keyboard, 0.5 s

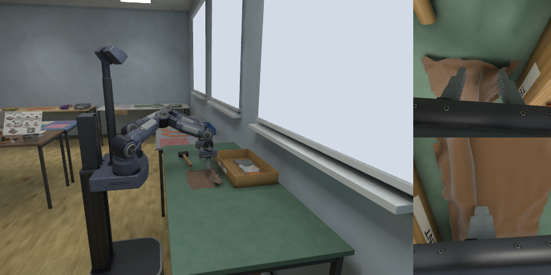R 10 601 1556, 0 100 0, -98 0 -20, 0. L -17 598 1748, 8 93 -37, 98 0 20, 49. Base. Camera 688, 0 25 97, 100 0 0

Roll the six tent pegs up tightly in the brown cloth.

R> a39 f9 s53 L> a46 f6 s51 i12 j3 x49
